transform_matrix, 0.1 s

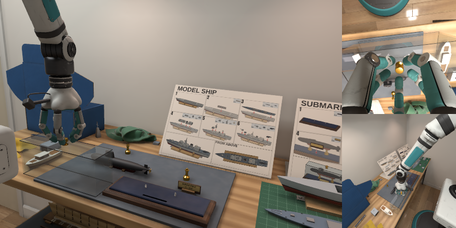R 446 131 148, 2 1 -100, 83 55 2, 35, tips 0 -25 147, 24 -8 146, 15 21 146, -15 21 147, -25 -8 147. Camera -43 -455 421, 87 43 -26, 45 -89 5
matrix: -0.553 0.833 0.016 0.446 0.833 0.553 0.008 0.131 -0.002 0.018 -1.000 0.148; gripper: 0.035; thumb: 0.000 -0.025 0.147; index: 0.024 -0.008 0.146; middle: 0.015 0.021 0.146; ring: -0.015 0.021 0.147; little: -0.025 -0.008 0.147

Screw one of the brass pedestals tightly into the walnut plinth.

matrix: -0.553 0.833 0.016 0.445 0.833 0.553 0.008 0.131 -0.002 0.018 -1.000 0.170; index: 0.025 -0.008 0.146; middle: 0.015 0.020 0.146; ring: -0.016 0.022 0.146
